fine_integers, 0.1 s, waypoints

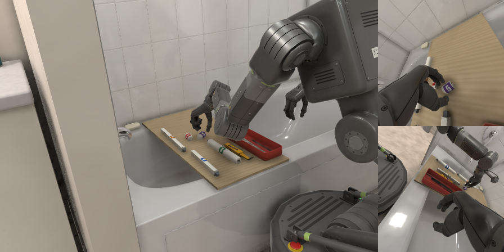R 398 -208 114, 0 0 -100, 27 96 0, 34, tips 15 22 124, 24 71 125, 6 71 125, -10 40 66, -21 39 59. L 673 97 62, -1 0 -100, -93 -36 1, 34, tips 15 -22 124, 24 -71 125, 6 -71 125, -10 -40 66, -22 -39 59. Base. Camera -392 860 660, 77 -50 -41, -57 -82 -8
39803,-20800,11376,-4312,-31086,-25,3392,1501,2214,12437,2392,7086,12526,630,7126,12508,-957,4012,6575,-2102,3923,5938,67260,9660,6218,25824,-17754,-120,3434,1520,-2196,12393,2352,-7125,12511,613,-7135,12521,-967,-4000,6568,-2176,-3901,5917,0,0,0

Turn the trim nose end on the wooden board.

39851,-20878,11366,-4292,-31093,23,3410,1452,2188,12433,2396,7015,12514,627,7134,12505,-961,4019,6487,-2165,3930,5884,67913,9949,6065,26582,-16766,-129,3415,1532,-2179,12395,2350,-7128,12509,612,-7159,12490,-970,-3992,6565,-2160,-3896,5917,2,30,1
